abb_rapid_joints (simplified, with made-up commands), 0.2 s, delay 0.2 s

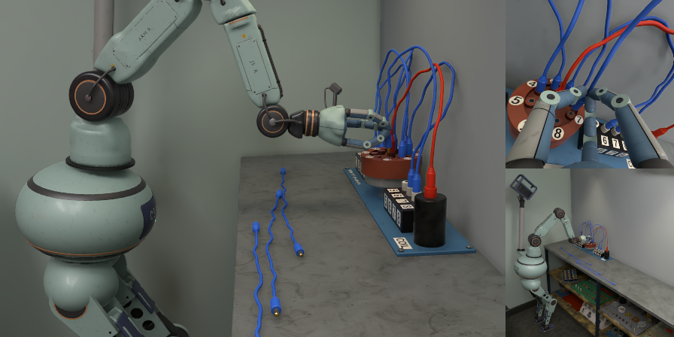R joints 14 34 121 -11 -67 95, 627 -118 176, 99 -6 -12, -6 -100 0, 1, tips 0 -14 146, 4 3 146, -5 4 143. Torso joints 276. Base. Camera 331 -1387 432, 0 97 -25, 100 -1 -5
MoveAbsJ [14.1,34.1,121.0,-11.4,-66.7,95.4], v10, fine, tool0;
g_MoveTo 1.0;
Set_thumb [0.0,-13.6,146.4];
Set_index [3.9,3.4,146.4];
Set_middle [-5.4,4.2,142.7];
Set_torso [275.9];
Set_base [0.0,0.0,0.0];

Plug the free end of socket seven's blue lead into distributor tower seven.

MoveAbsJ [13.8,32.8,121.3,-11.1,-63.4,93.9], v30, fine, tool0;
g_MoveTo 5.4;
Set_thumb [0.0,4.3,136.7];
Set_index [-16.1,-9.7,130.2];
Set_middle [8.1,-4.1,133.3];
